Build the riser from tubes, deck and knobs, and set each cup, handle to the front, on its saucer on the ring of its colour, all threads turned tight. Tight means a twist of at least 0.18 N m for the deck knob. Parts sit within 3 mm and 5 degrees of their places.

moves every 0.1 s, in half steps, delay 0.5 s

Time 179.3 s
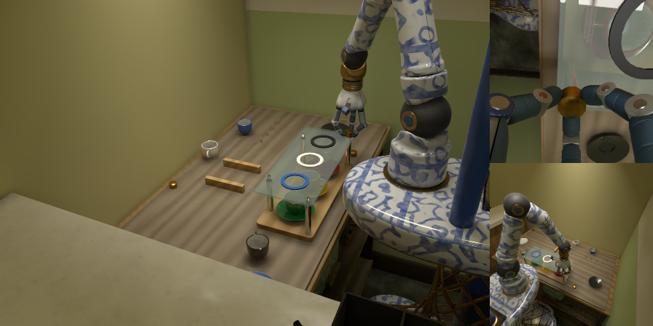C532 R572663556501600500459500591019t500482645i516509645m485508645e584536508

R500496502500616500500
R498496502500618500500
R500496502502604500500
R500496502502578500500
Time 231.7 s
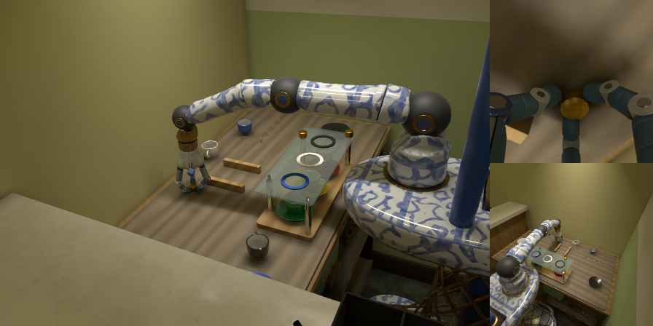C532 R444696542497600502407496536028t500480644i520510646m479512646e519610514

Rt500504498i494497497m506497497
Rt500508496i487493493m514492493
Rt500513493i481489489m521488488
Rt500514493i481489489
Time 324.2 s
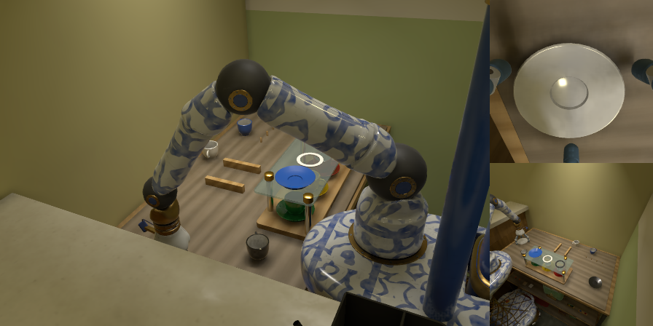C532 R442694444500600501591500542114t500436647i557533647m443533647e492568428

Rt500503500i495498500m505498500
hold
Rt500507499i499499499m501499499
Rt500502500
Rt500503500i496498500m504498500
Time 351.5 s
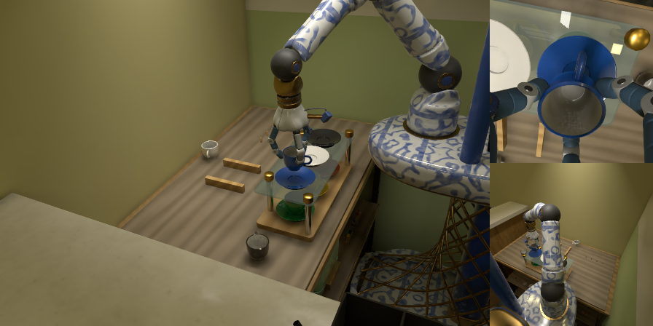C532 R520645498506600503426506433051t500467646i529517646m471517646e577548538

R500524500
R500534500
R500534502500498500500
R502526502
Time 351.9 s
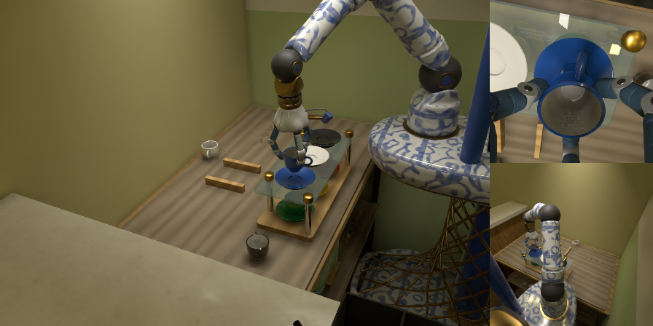C532 R520646498506600502426506433051t500467646i529516646m470516646e577548539

R502518500500500500500t500509497i489493496m512493496
Rt500503499i496498499m504498499
Rt500499500i501500500m499500500
R500500500t500499500i501501500m499501500
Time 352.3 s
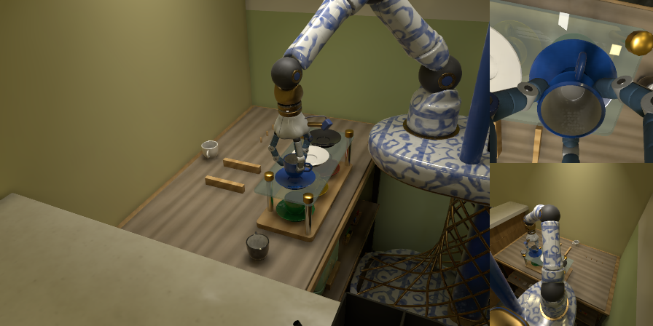C532 R520652498506600502426506433051t500467646i529516646m470516646e574550538

Rt500498500i501501500m499501500
Rt500498500i502501500m498501500
Rt500494500i505503500m495503500
Rt500491500i508505500m493505500
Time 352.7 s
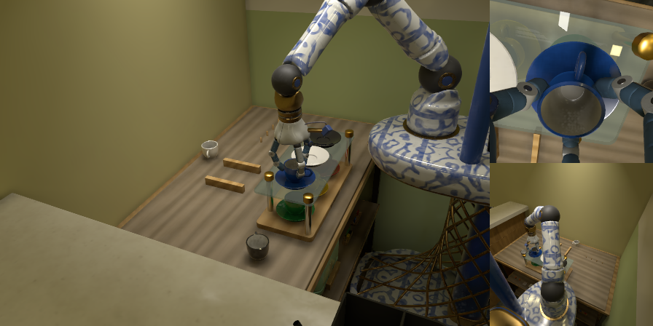C532 R520655498506600502426506433054t500465646i530517646m469517646e573551538

Rm494504500
hold
hold
hold
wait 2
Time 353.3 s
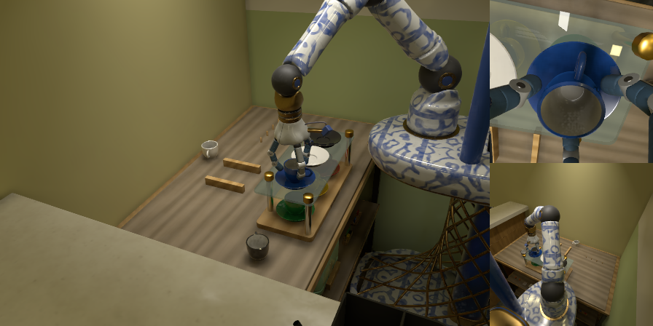C532 R520655498506600502426506433070t500457646i537521646m463521646e573551538

R500478500
R498458498t500497500i503501500m497502500
R492448488
R480450476t500497500
R462466454500500502500
R448490434500500504500
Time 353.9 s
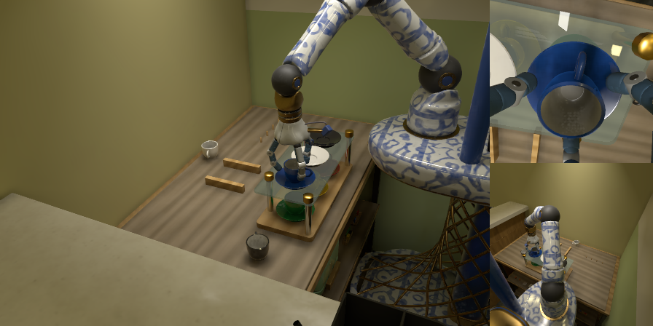C532 R520653498506600502426506433073t500455646i539522646m461522646e574551538

R441514424500500504500
R439532422
R443548426498500504500
R446562432498500506500
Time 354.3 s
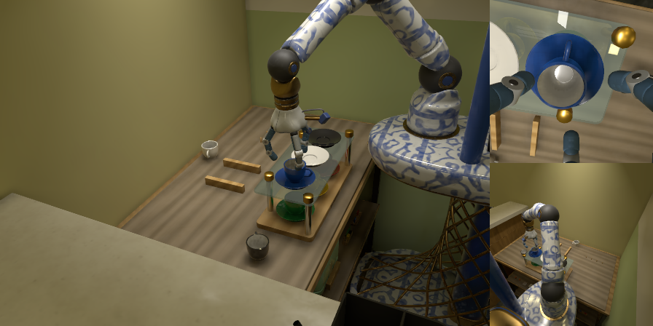C532 R516643492506600502426505433079t500452646i541523646m459524646e574551535

R452572440498500506500
R458582446500500506500
R466588458500500506500
R476588470498500506500
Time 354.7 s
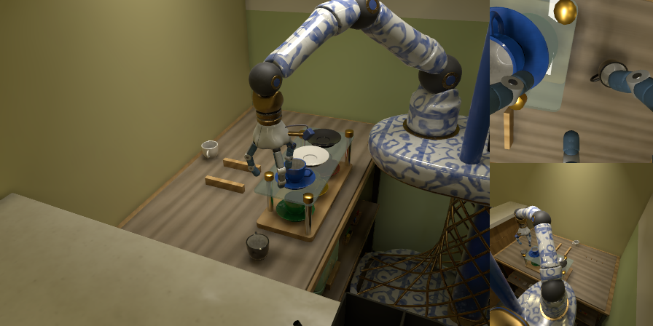C532 R503649476504600502426504433079t500452646i541523646m459524646e562566523

R486572484
R494552494
R498528498
hold
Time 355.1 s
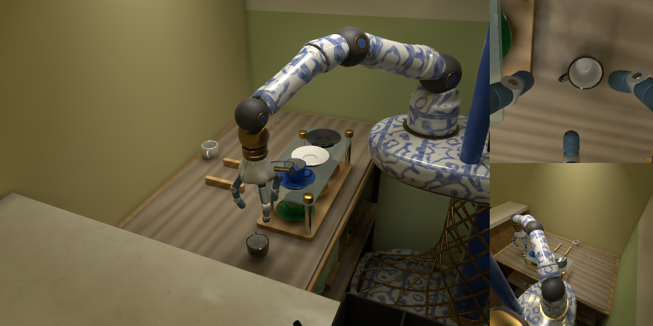C532 R494666464501600502426502433079t500452646i541523646m459524646e556585511

hold
hold
hold
R500512500
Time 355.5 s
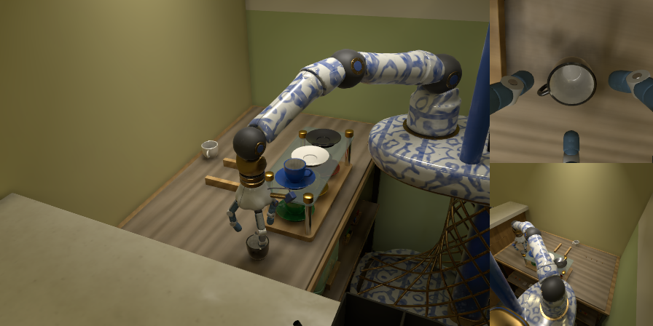C532 R492678462500600501426501433079t500452646i541523646m459524646e554593509

R500526500
R500536500
R500540500t500503500i497499500m502499500
R500534500500500502500t500508500i493496500m507496500
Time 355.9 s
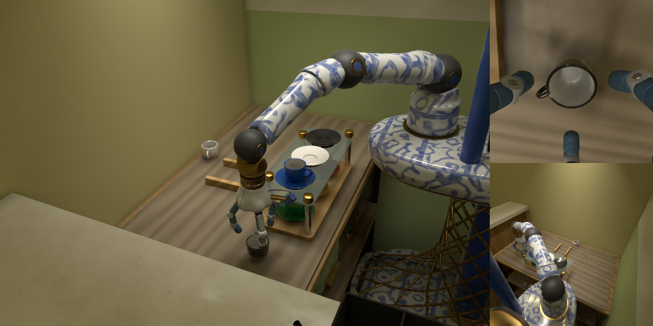C532 R492678462500600501426500433079t500452646i541523646m459524646e554593509

R500522502t500512500i490494500m510494500
R502512502t500512500i490494500m510494500
Rt500511500i490494500m510494500
Rt500502500i497498500m504498500
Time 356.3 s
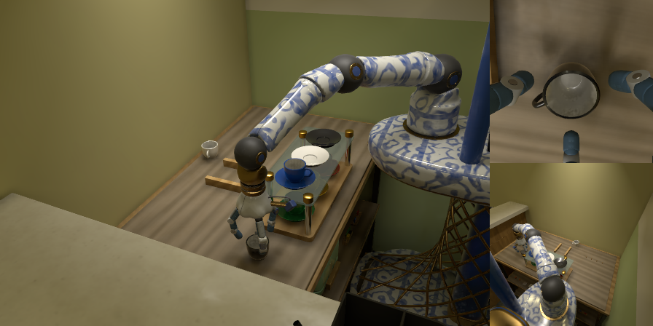C532 R492685462500600501426500433079t500453646i541523646m459524646e554597508

Rt500506498i492496498m508495498
Rt500511496i486492495m514492495
Rt500513496i484491494m516491494
R500494500
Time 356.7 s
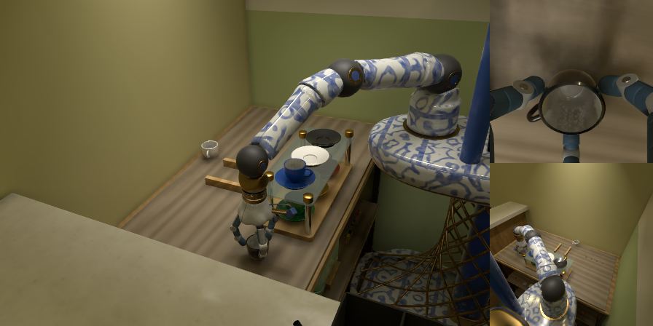C532 R492688462499600501426500433054t500466647i531517646m469518647e553598508

R500478500
R500458500
R500430500
R500408500
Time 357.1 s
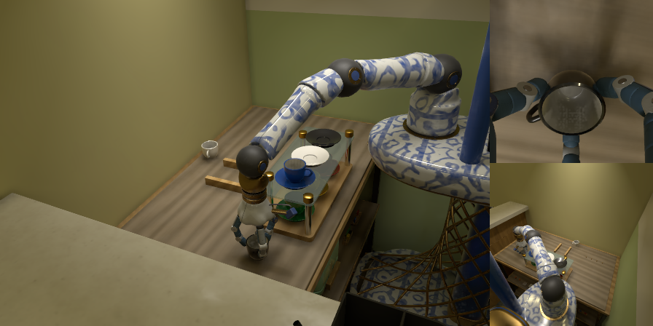C532 R492688462499600501426500433051t500467646i529517646m470517646e553598508

R502398500500508500500
R504396502500518498500
R512398514500532498500e514446518
R522404526500546500500
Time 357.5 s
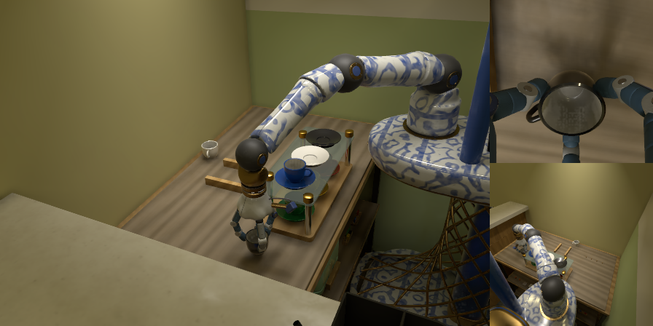C532 R492679462499600501426499433051t500467646i529517646m470517646e554593509

R536416544500554500500
R550428556500556498500
R556442568500556498500
R559456574500556498500
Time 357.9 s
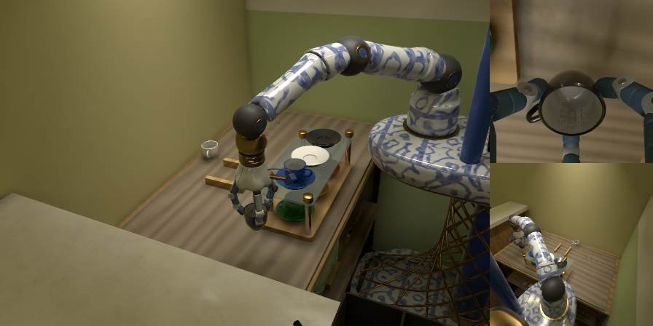C532 R493657463499600501417500444051t500467646i529517646m470517646e558582511

R561466580500556498500
R561472582500558498500
R561480584502558498500
R561486586502556498500
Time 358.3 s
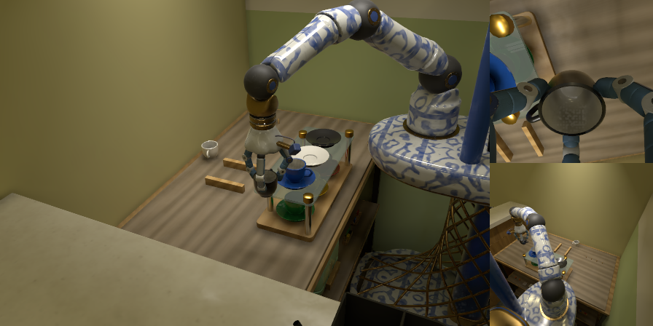C532 R503641474499600500402499481051t500467646i529517646m470517646e567561521

R559492588500556498500
R559496588500556498500
R557500590502556498500
R555504592502558498500i486490495
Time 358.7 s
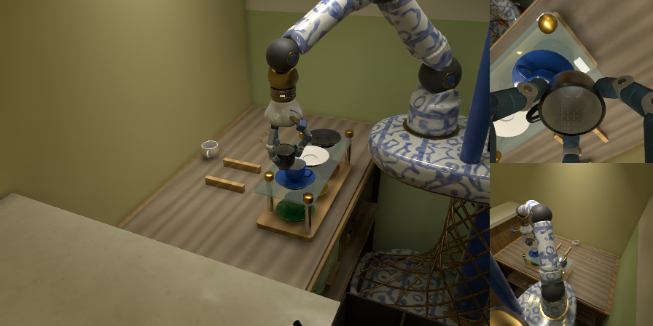C532 R516635492499600500403499524051t500467646i529517646m470517646e582545531

R553508592500558498500
R551512592500556500500
R549516592502554498500
R545520590502554498500
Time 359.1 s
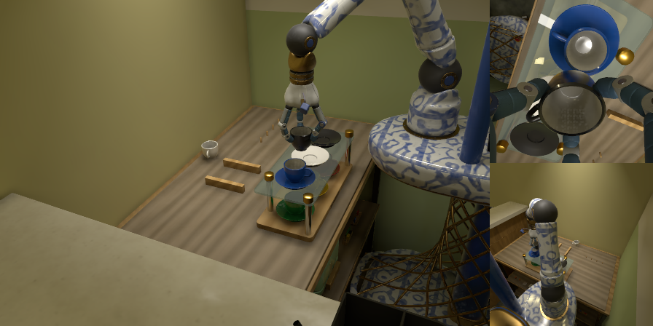C532 R529634511499600501421499562051t500467646i529517646m470517646e598536537

R539524586502548498500
R533528578502538500500
R522528558502524500500
R512526538
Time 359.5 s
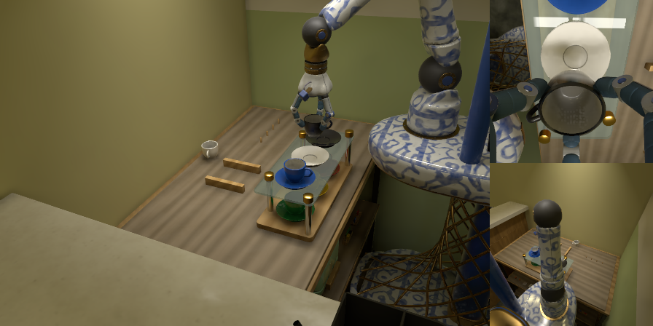C532 R541637531499600500455500589051t500467646i530516646m471517646e610532541

R506516518
R502504504500500500500
hold
hold
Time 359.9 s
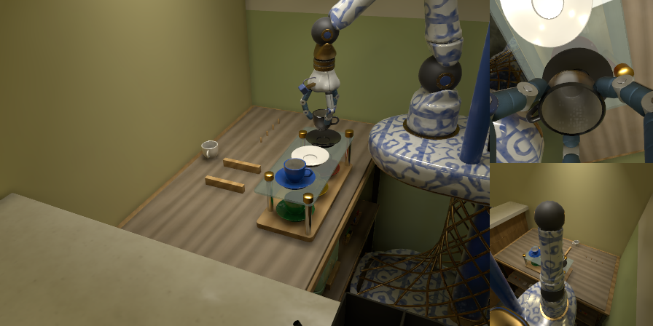C532 R548643547500600501482499598051t500467646i530516646m471517646e613531544

R500514500
R500526500
R500534500
R500534500
